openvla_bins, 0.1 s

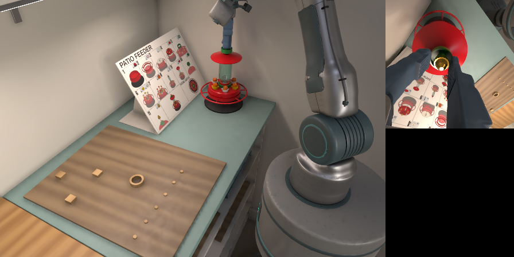R 131 -319 1109, 1 86 52, -6 52 -85, 34. Base. Camera 694, -1 -79 -61

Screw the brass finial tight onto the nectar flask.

131 127 129 129 95 102 96 128 128 128
